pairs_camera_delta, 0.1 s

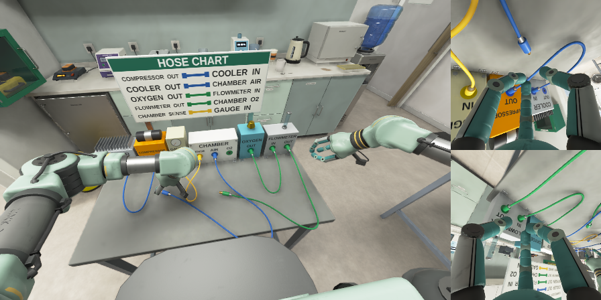R 357 8 641, -37 24 90, -87 25 -42, 18, tips 0 -34 147, 7 4 147, -8 4 147. L -255 126 656, -54 38 75, -29 75 -59, 18, tips 0 34 147, 8 -4 147, -8 -4 147. Base. Camera 1485, 0 -71 -71

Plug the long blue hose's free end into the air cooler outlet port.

R: position x=-1 y=+0 z=+0 grip=-1 thumb thumb_x=+0 thumb_y=-1 thumb_z=+0 index index_x=+0 index_y=+0 index_z=+0 middle middle_x=+0 middle_y=+1 middle_z=+0 | L: position x=+2 y=+6 z=+6 rotation rx=+0.1 ry=-2.1 rz=-2.1 grip=-1 thumb thumb_x=+0 thumb_y=+1 thumb_z=-1 index index_x=+0 index_y=+0 index_z=-1 middle middle_x=+0 middle_y=+0 middle_z=-1
